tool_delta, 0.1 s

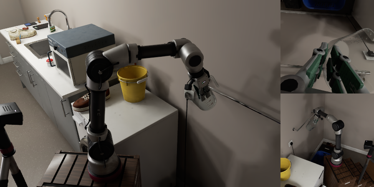R 265 681 1012, 32 93 20, -42 -5 91, 10. Camera 1089, -3 54 84, 100 5 0

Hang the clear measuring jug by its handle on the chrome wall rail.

R487443502497503492490
